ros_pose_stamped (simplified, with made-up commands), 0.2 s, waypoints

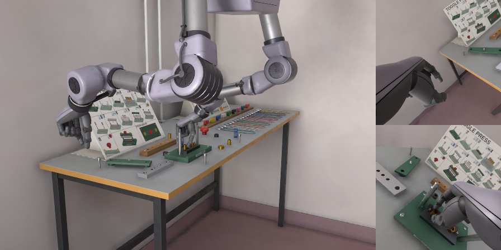R 312 -221 52, 0 8 -100, 99 17 1, 3, tips 15 33 124, 21 58 126, 5 45 62, -12 43 56, -28 40 51. L 354 300 181, -4 -14 -99, -97 26 0, 15, tips 15 -25 124, 22 -67 126, 5 -44 74, -11 -40 66, -27 -38 59. Base. Camera -474 1121 496, 49 -84 -23, -87 -50 0
right_pose: {position: {x: 0.3123, y: -0.2211, z: 0.0517}, orientation: {x: -0.645, y: -0.763, z: -0.030, w: 0.028}}
right_gripper: {position: 0.0033}
right_thumb: {thumb_x: 0.0148, thumb_y: 0.0328, thumb_z: 0.1243}
right_index: {index_x: 0.0214, index_y: 0.0575, index_z: 0.1256}
right_middle: {middle_x: 0.0050, middle_y: 0.0446, middle_z: 0.0624}
right_ring: {ring_x: -0.0118, ring_y: 0.0430, ring_z: 0.0556}
right_little: {little_x: -0.0277, little_y: 0.0399, little_z: 0.0507}
left_pose: {position: {x: 0.3535, y: 0.3005, z: 0.1810}, orientation: {x: 0.608, y: -0.791, z: 0.043, w: 0.056}}
left_gripper: {position: 0.0151}
left_thumb: {thumb_x: 0.0152, thumb_y: -0.0254, thumb_z: 0.1241}
left_index: {index_x: 0.0223, index_y: -0.0673, index_z: 0.1258}
left_middle: {middle_x: 0.0050, middle_y: -0.0437, middle_z: 0.0743}
left_ring: {ring_x: -0.0113, ring_y: -0.0396, ring_z: 0.0658}
left_little: {little_x: -0.0271, little_y: -0.0377, little_z: 0.0590}
base: {forward: 0.0000, left: 0.0000, turn_left: 0.000}

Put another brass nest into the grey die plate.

right_pose: {position: {x: 0.3120, y: -0.2205, z: 0.0482}, orientation: {x: -0.645, y: -0.763, z: -0.030, w: 0.028}}
right_gripper: {position: 0.0000}
right_thumb: {thumb_x: 0.0159, thumb_y: 0.0413, thumb_z: 0.1221}
right_index: {index_x: 0.0204, index_y: 0.0497, index_z: 0.1230}
right_ring: {ring_x: -0.0116, ring_y: 0.0430, ring_z: 0.0556}
right_little: {little_x: -0.0275, little_y: 0.0400, little_z: 0.0507}
left_pose: {position: {x: 0.3536, y: 0.3005, z: 0.1811}, orientation: {x: 0.608, y: -0.791, z: 0.043, w: 0.056}}
left_thumb: {thumb_x: 0.0153, thumb_y: -0.0257, thumb_z: 0.1242}
left_index: {index_x: 0.0227, index_y: -0.0674, index_z: 0.1258}
left_middle: {middle_x: 0.0050, middle_y: -0.0437, middle_z: 0.0744}
left_ring: {ring_x: -0.0114, ring_y: -0.0396, ring_z: 0.0659}
left_little: {little_x: -0.0271, little_y: -0.0377, little_z: 0.0591}
base: {forward: -0.0001, left: -0.0003, turn_left: 0.000}
